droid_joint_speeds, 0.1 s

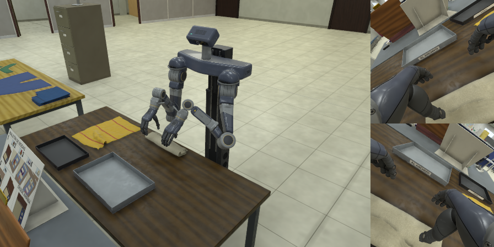R joints -9 14 -5 127 -1 -103 17, 422 -108 98, 0 16 -99, 100 0 0, 84, tips 15 -3 124, 21 97 125, 4 96 125, -13 97 122, -27 95 107. L joints 31 41 -73 122 17 -100 60, 422 50 96, 0 -15 -99, -100 0 0, 85, tips 15 3 125, 21 -96 125, 4 -97 126, -12 -97 122, -28 -97 106. Torso joints 532. Base. Camera 1396 1125 990, -63 -61 -48, -69 72 -1

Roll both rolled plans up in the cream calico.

[0.01, 0.03, 0.01, -0.08, 0.01, 0.03, -0.01, 0.12, 0.000, 0.000, 0.000, 0.000, 0.000, 0.000, 0.000, 0.000, 0.000, 0.000, 0.000, 0.000, 0.000, 0.000, 0.000, 0.01, 0.01, 0.02, -0.07, 0.03, 0.05, -0.03, 0.12, 0.000, 0.000, 0.000, 0.000, 0.000, 0.000, 0.000, 0.000, 0.000, 0.000, 0.000, 0.000, 0.000, 0.000, 0.000, 0.000, -0.009, -0.001, 0.00]
